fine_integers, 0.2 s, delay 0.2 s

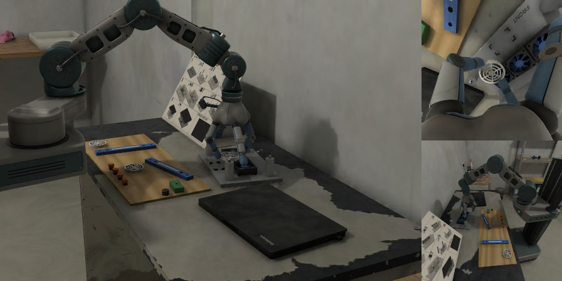R 591 -101 78, -2 0 -100, 96 -29 -2, 52, tips 0 -35 158, 124 0 138, 0 36 158, -124 0 138. Base. Camera -310 -1392 641, 51 80 -32, 84 -54 1
59076,-10136,7840,-25121,-18673,186,5248,0,-3540,15751,12395,0,13786,0,3607,15772,-12415,0,13794,0,0,0

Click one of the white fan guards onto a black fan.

62975,-12289,7828,-25459,-18435,58,3754,0,-2754,15500,12372,0,13817,0,2153,15294,-12410,0,13799,-1,2,-1
